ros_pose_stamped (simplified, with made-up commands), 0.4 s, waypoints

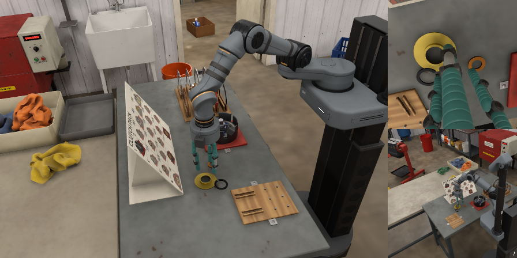R 593 119 933, -2 -1 -100, 50 -87 0, 56. Base. Camera 771 960 1753, -13 -79 -60, -98 21 -6
pose: {position: {x: 0.5930, y: 0.1186, z: 0.9333}, orientation: {x: 0.966, y: 0.259, z: -0.009, w: 0.002}}
gripper: {position: 0.0557}
base: {forward: 0.0000, left: 0.0000, turn_left: 0.000}

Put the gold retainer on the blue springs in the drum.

pose: {position: {x: 0.6105, y: 0.1466, z: 0.9374}, orientation: {x: 0.966, y: 0.259, z: -0.004, w: -0.001}}
gripper: {position: 0.0588}
base: {forward: 0.0000, left: -0.0005, turn_left: 0.000}
